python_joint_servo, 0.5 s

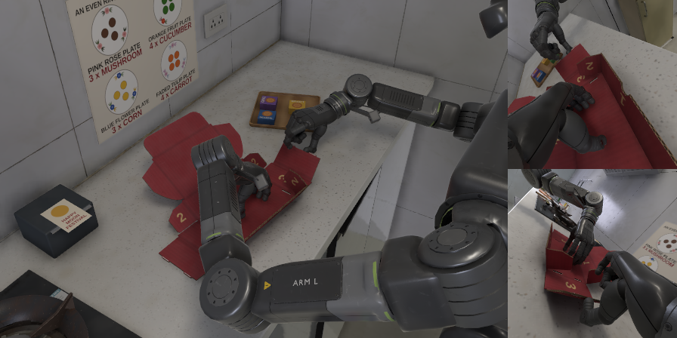R joints 29 48 -25 94 109 -55 -61, 491 -191 59, 22 49 -84, 33 78 54, 29, tips 16 17 107, 16 78 108, 7 44 74, -10 40 66, -21 39 59. L joints 61 18 -58 78 81 -74 -46, 494 -9 17, 1 -1 -100, 5 100 -1, 62, tips 14 -9 124, 21 -87 126, 4 -85 125, -13 -87 121, -28 -89 109. Torso joints 276. Base. Camera 14 676 777, 45 -65 -62, -82 -57 0
right.servo_j([0.515, 0.836, -0.437, 1.647, 1.909, -0.958, -1.072])
right.gripper.move(0.029)
right.move_thumb(0.016, 0.017, 0.107)
right.move_index(0.016, 0.078, 0.108)
right.move_middle(0.007, 0.044, 0.074)
right.move_ring(-0.010, 0.040, 0.066)
right.move_little(-0.021, 0.039, 0.059)
left.servo_j([1.059, 0.310, -1.010, 1.354, 1.418, -1.296, -0.812])
left.gripper.move(0.062)
left.move_thumb(0.014, -0.009, 0.124)
left.move_index(0.021, -0.087, 0.126)
left.move_middle(0.004, -0.085, 0.125)
left.move_ring(-0.013, -0.087, 0.121)
left.move_little(-0.028, -0.089, 0.109)
torso.move(0.276)
base.move(0.000, 0.000, 0.000)

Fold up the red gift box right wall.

right.servo_j([0.696, 0.730, -0.543, 1.686, 1.820, -1.006, -0.905])
right.gripper.move(0.030)
right.move_thumb(0.017, 0.016, 0.107)
right.move_index(0.017, 0.079, 0.107)
right.move_middle(0.007, 0.043, 0.073)
left.servo_j([1.053, 0.302, -1.027, 1.333, 1.404, -1.298, -0.819])
left.gripper.move(0.064)
left.move_thumb(0.014, -0.011, 0.124)
left.move_index(0.021, -0.082, 0.126)
left.move_middle(0.003, -0.098, 0.126)
